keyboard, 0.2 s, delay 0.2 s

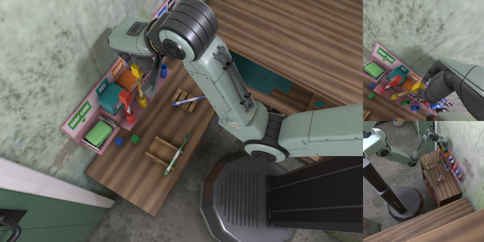R -70 516 348, 5 99 16, -84 -5 54, 6, tips 20 39 148, 21 75 150, 9 54 76, -13 51 68. Camera 1654, 7 93 37, 100 -7 0

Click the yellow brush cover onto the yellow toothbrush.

> f4 x6
